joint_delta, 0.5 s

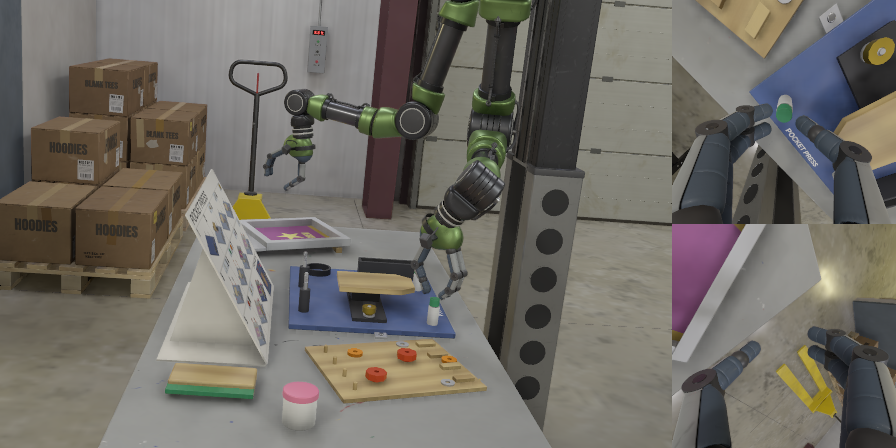R joints 24 7 91 0 -108 0, 521 -415 140, 46 -21 -86, 79 -35 51, 52, tips 0 -35 145, 12 34 146, -12 34 147. L joints 75 -31 115 35 -100 67, 179 352 88, -2 2 -100, 77 -64 -3, 26, tips 0 22 146, 12 -21 146, -12 -21 146. Torso joints 835. Base. Camera 492 1853 587, -6 -97 -24, -100 4 8

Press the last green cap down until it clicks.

R500500500500500500501t500500500i500500500m500501500 L579522488490440443499t500500500i500500500m500500500 B500500500
